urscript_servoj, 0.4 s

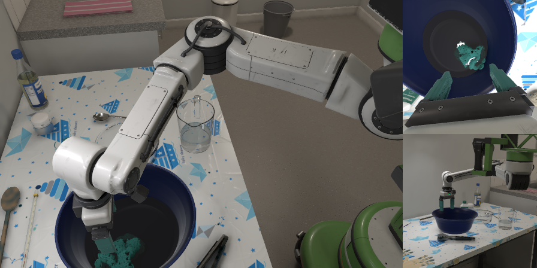R joints 40 94 -103 98 92 -77 57, 895 3 163, 0 0 -100, 0 100 0, 88. Torso joints 404. Camera 759 392 820, -12 -69 -71, -99 17 1
servoj([0.7024, 1.6425, -1.7982, 1.7141, 1.6133, -1.3355, 0.9980])
rq_move(16)
set_torso([0.404])

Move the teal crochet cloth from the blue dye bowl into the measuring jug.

servoj([0.6641, 1.5209, -1.9108, 1.6488, 1.4915, -1.2357, 1.0063])
rq_move(103)
set_torso([0.405])
